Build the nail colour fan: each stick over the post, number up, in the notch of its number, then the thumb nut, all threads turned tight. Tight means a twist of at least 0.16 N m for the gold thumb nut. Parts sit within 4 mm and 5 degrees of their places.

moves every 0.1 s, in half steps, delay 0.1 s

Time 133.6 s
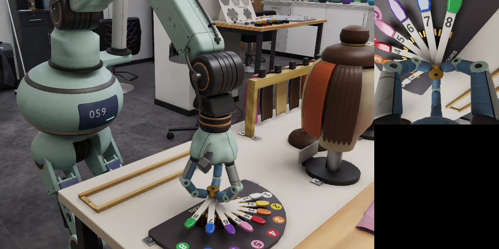C522 R512603410500600500430500571021t500481632i515509633m484508633e470493468

hold
R503500499500498500500t500502499i496498497m504497497
R503500499500494500500t500501500i499499499m502499499
R501500498500484500500t500499500i501500500m499500500
R500500500500472500500t500496500i502501500m497501500
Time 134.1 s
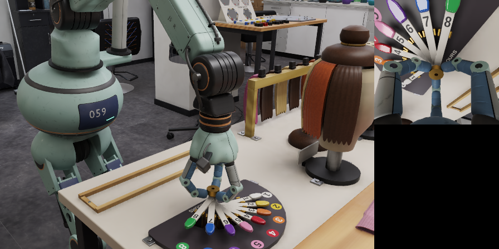C522 R512603410500600501430500571021t500481632i516509633m484508633e470493468

R500500500500452500500t500494500i504502500m496502500
R500500500500432500500t500493500i507504500m494505500
R500500500500414500500t500496500i505503500m496504500
R500500500501400498500
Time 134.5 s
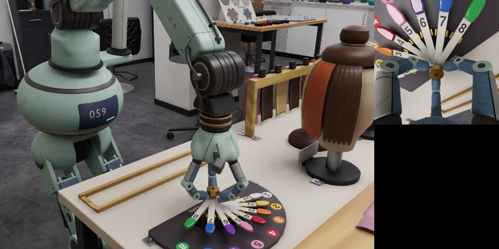C522 R512603410500600500410500543031t500475632i520511633m479511633e470493468

R500500500501396498500
R500500500498392499500
R500500500498392499500
R500500500501394498500
